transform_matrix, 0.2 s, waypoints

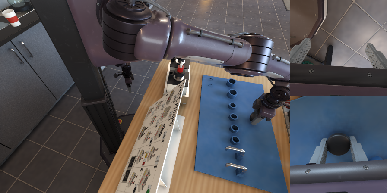R 623 -255 814, 0 0 -100, -60 -80 0, 42. L 60 330 544, 0 0 -100, 0 100 0, 110. Base. Camera 58 -538 1478, 9 62 -78, 98 -19 -3
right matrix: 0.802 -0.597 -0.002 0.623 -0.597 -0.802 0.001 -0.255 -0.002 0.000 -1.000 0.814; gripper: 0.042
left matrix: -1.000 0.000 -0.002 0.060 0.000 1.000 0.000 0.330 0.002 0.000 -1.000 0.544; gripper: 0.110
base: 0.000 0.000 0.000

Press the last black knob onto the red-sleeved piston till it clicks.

right matrix: 0.803 -0.597 -0.001 0.618 -0.597 -0.803 0.002 -0.252 -0.002 -0.001 -1.000 0.841; gripper: 0.033
left matrix: -1.000 0.000 -0.001 0.060 0.000 1.000 0.000 0.330 0.001 0.000 -1.000 0.544
